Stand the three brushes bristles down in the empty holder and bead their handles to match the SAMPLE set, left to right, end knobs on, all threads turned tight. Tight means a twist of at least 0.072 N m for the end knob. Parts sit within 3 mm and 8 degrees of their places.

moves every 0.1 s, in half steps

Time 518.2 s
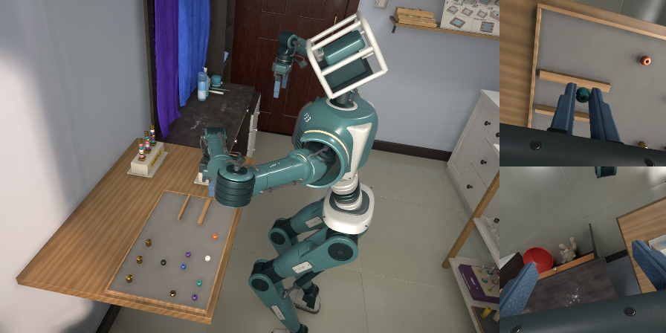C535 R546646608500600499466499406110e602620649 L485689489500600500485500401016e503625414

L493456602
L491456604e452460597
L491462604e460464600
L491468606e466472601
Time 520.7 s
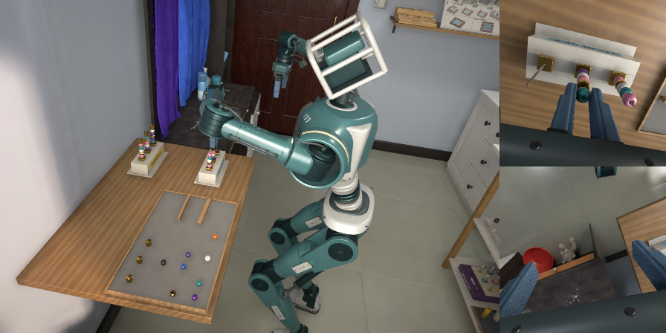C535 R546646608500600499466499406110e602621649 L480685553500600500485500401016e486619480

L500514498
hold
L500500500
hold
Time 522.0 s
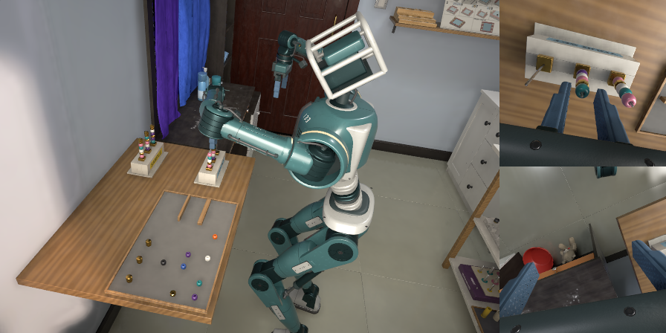C535 R546646608500600499466499406110e602621649 L480682553500600500485500401028e486619479

L500454452
L501482413e495480414
L501500393e499488395
L502506389e505498393
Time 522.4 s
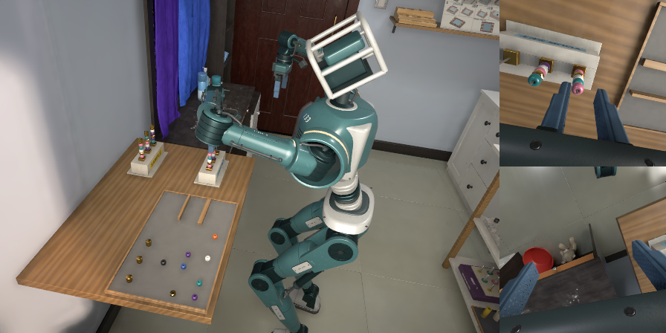C535 R546646608500600499466499406110e602621649 L481679534500600500485500401028e486614463

L504514389e511506392
L502516391
L502520391
L502524391
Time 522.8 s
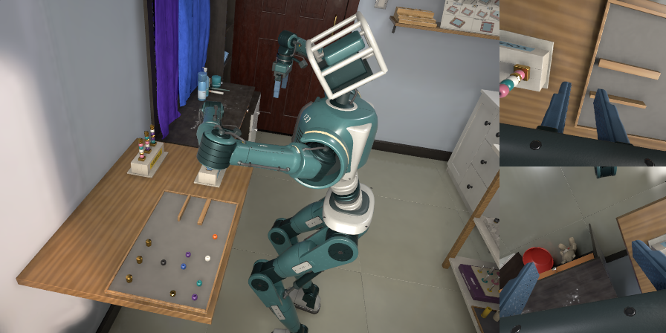C535 R546646608500600499466499406110e602621649 L481682510500600500485500401028e490617439

L502526391
L502524391e548524403
L503524393e557524406
L503524395e563530411
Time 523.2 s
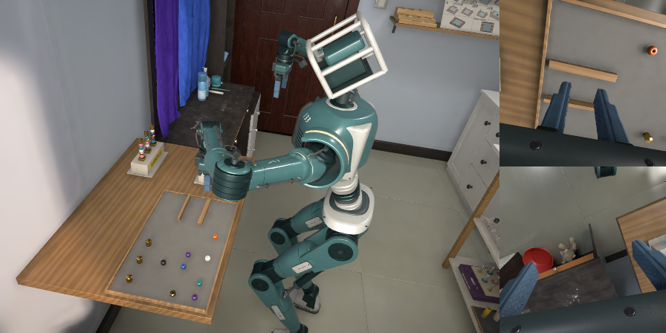C535 R546646608500600499466499406110e602621649 L482688487500600500485500401028e501623417

L501524393
L501522393
L503524393
L501524393
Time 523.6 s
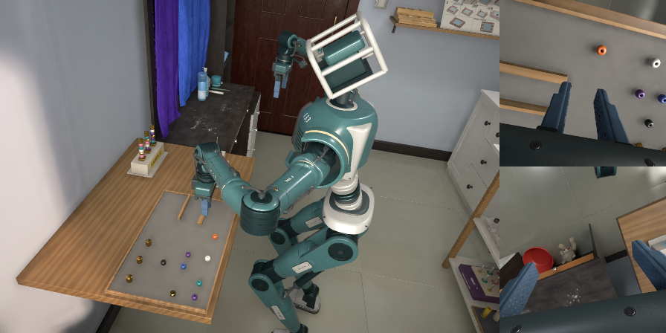C535 R546646608500600499466499406110e602621649 L482693463500600500485500401028e518631400

L501524393
L501522395500500500500
L503524395
L501526393e582534476
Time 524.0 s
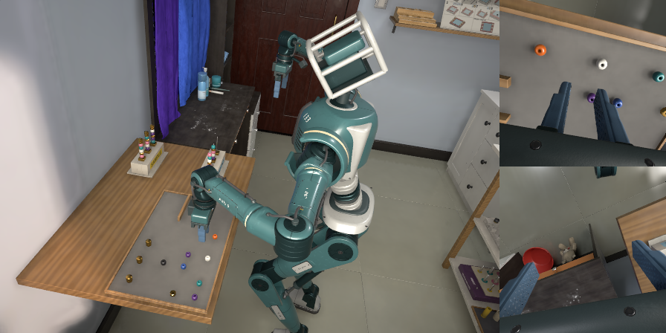C535 R546646608500600499466499406110e602621649 L483698440500600500485500401028e537639391

L501530395e569532485
L499534399e559528491
L501534411e546516494
L501530427e534506496
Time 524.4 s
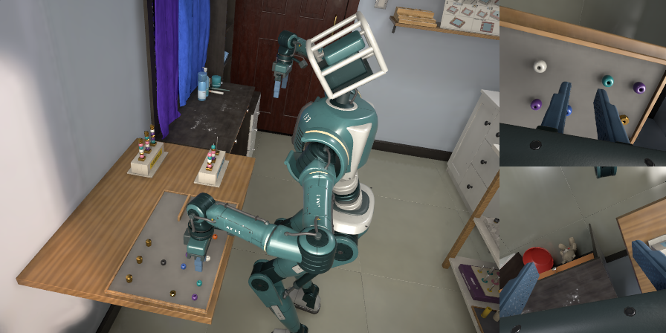C535 R546646608500600499466499406110e602621649 L483705419500600500485500401028e551645388

L501524447e524504497
L500516466e514502498
L500508482e508502499
hold
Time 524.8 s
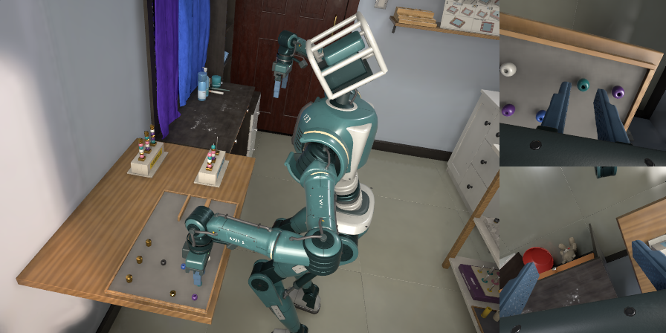C535 R546646608500600499466499406110e602621649 L484708412500600500485500401028e554646388

hold
hold
hold
L498516500
L498530500
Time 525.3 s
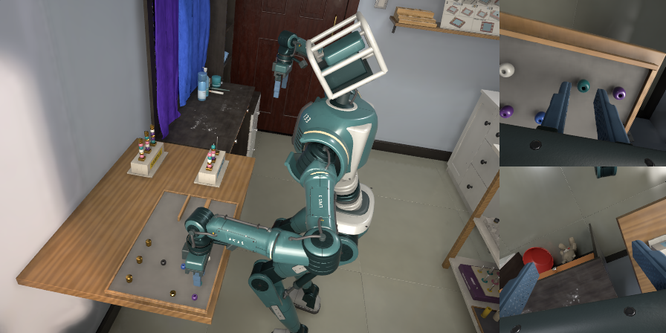C535 R546646608500600499466499406110e602621649 L483711412500600500485500401028e554646388

L500532500
L502526500
L502514500
L500504500
